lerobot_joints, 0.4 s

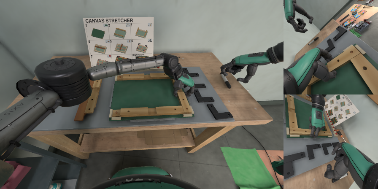R joints 45 87 -40 93 114 -64 -46, 462 -432 133, -1 0 -100, 71 70 -1, 23, tips 16 20 106, 17 73 108, 6 43 74, -10 41 66, -21 39 60. L joints 85 -5 -95 61 100 -48 -30, 460 -230 37, 3 -1 -100, -1 100 -1, 37, tips 15 -21 124, 24 -73 125, 6 -73 125, -10 -43 56, -22 -41 51. Torso joints 291. Base. Head -3 46. Camera 114 -5 462, 64 -4 -77, -5 -100 0
{"right_j1.pos": 45.2, "right_j2.pos": 87.4, "right_j3.pos": -39.8, "right_j4.pos": 92.7, "right_j5.pos": 113.8, "right_j6.pos": -64.1, "right_j7.pos": -46.0, "right_grip.pos": 24, "right_thumb_x.pos": 16.4, "right_thumb_y.pos": 20.2, "right_thumb_z.pos": 106.0, "right_index_x.pos": 16.8, "right_index_y.pos": 73.1, "right_index_z.pos": 107.9, "right_middle_x.pos": 5.9, "right_middle_y.pos": 43.5, "right_middle_z.pos": 74.3, "right_ring_x.pos": -9.8, "right_ring_y.pos": 40.5, "right_ring_z.pos": 66.1, "right_little_x.pos": -21.4, "right_little_y.pos": 39.0, "right_little_z.pos": 60.0, "left_j1.pos": 84.6, "left_j2.pos": -5.3, "left_j3.pos": -94.6, "left_j4.pos": 61.0, "left_j5.pos": 99.7, "left_j6.pos": -47.6, "left_j7.pos": -30.1, "left_grip.pos": 39, "left_thumb_x.pos": 14.6, "left_thumb_y.pos": -20.5, "left_thumb_z.pos": 124.0, "left_index_x.pos": 23.7, "left_index_y.pos": -72.9, "left_index_z.pos": 125.3, "left_middle_x.pos": 6.2, "left_middle_y.pos": -73.0, "left_middle_z.pos": 125.1, "left_ring_x.pos": -10.3, "left_ring_y.pos": -42.8, "left_ring_z.pos": 55.7, "left_little_x.pos": -21.9, "left_little_y.pos": -41.4, "left_little_z.pos": 50.8, "t1.pos": 291.4, "forward.pos": 0.0, "left.pos": 0.0, "turn_left.pos": 0.0, "pan.pos": -3.1, "tilt.pos": 45.6}

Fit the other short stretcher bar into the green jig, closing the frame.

{"right_j1.pos": 45.2, "right_j2.pos": 87.5, "right_j3.pos": -39.8, "right_j4.pos": 92.8, "right_j5.pos": 113.8, "right_j6.pos": -64.0, "right_j7.pos": -45.9, "right_grip.pos": 24, "right_thumb_x.pos": 16.3, "right_thumb_y.pos": 20.1, "right_thumb_z.pos": 106.0, "right_index_x.pos": 16.8, "right_index_y.pos": 73.2, "right_index_z.pos": 107.9, "right_middle_x.pos": 5.8, "right_middle_y.pos": 43.4, "right_middle_z.pos": 73.7, "right_ring_x.pos": -9.9, "right_ring_y.pos": 40.5, "right_ring_z.pos": 66.1, "right_little_x.pos": -21.2, "right_little_y.pos": 39.0, "right_little_z.pos": 60.1, "left_j1.pos": 87.1, "left_j2.pos": -3.2, "left_j3.pos": -92.9, "left_j4.pos": 64.5, "left_j5.pos": 99.8, "left_j6.pos": -49.7, "left_j7.pos": -28.0, "left_grip.pos": 44, "left_thumb_x.pos": 14.6, "left_thumb_y.pos": -18.4, "left_thumb_z.pos": 124.1, "left_index_x.pos": 23.6, "left_index_y.pos": -74.2, "left_index_z.pos": 125.5, "left_middle_x.pos": 6.1, "left_middle_y.pos": -74.4, "left_middle_z.pos": 125.4, "left_ring_x.pos": -10.3, "left_ring_y.pos": -41.0, "left_ring_z.pos": 61.5, "left_little_x.pos": -21.5, "left_little_y.pos": -39.9, "left_little_z.pos": 55.9, "t1.pos": 291.5, "forward.pos": 0.0, "left.pos": -0.1, "turn_left.pos": 0.0, "pan.pos": -3.0, "tilt.pos": 45.5}
